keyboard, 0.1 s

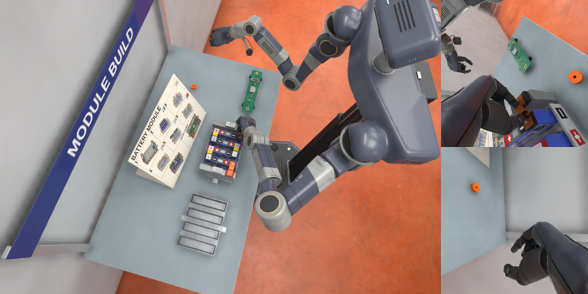R 36 1073 928, -24 80 55, -92 0 -40, 13, tips 15 27 125, 15 66 125, 6 44 75, -10 41 66, -22 39 59. L 151 1118 476, -38 92 11, -26 1 -97, 4, tips 16 -33 125, 16 -59 126, 7 -45 65, -10 -43 58, -21 -42 52. Base. Camera 1244, 5 94 33, 100 -5 0

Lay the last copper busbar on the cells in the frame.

R> x1 L> x4 thumb -1 4 1 index 0 -4 1
